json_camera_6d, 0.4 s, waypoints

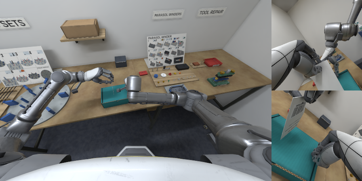R -56 -7 692, -2 56 83, -24 -81 54, 0, tips 18 44 131, 25 55 136, 6 51 133, -11 55 131. L -162 -62 583, 67 29 69, -69 59 42, 6, tips 17 -40 134, 25 -62 134, 6 -63 134, -11 -60 132. Base. Head 0 52. Camera 623, 0 -62 -78
{"right": {"position": [-0.056, -0.007, 0.692], "rotation": [-0.969, 0.190, -0.156, -0.244, -0.808, 0.536], "gripper": 0.000, "thumb": [0.018, 0.044, 0.131], "index": [0.025, 0.055, 0.136], "middle": [0.006, 0.051, 0.133], "ring": [-0.011, 0.055, 0.131]}, "left": {"position": [-0.162, -0.062, 0.583], "rotation": [0.283, 0.753, -0.593, -0.689, 0.590, 0.420], "gripper": 0.006, "thumb": [0.017, -0.040, 0.134], "index": [0.025, -0.062, 0.134], "middle": [0.006, -0.063, 0.134], "ring": [-0.011, -0.060, 0.132]}, "base": [0.000, 0.000, 0.000], "head": [0.001, 0.900]}

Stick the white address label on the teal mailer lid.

{"right": {"position": [-0.056, -0.002, 0.697], "rotation": [-0.969, 0.190, -0.156, -0.245, -0.802, 0.545], "gripper": 0.000, "thumb": [0.018, 0.045, 0.131], "index": [0.025, 0.054, 0.136], "middle": [0.007, 0.054, 0.135], "ring": [-0.011, 0.056, 0.132]}, "left": {"position": [-0.162, -0.062, 0.584], "rotation": [0.283, 0.753, -0.593, -0.689, 0.590, 0.421], "gripper": 0.006, "thumb": [0.017, -0.040, 0.134], "index": [0.025, -0.062, 0.134], "middle": [0.006, -0.063, 0.134], "ring": [-0.011, -0.060, 0.132]}, "base": [0.000, 0.000, 0.000], "head": [0.001, 0.900]}
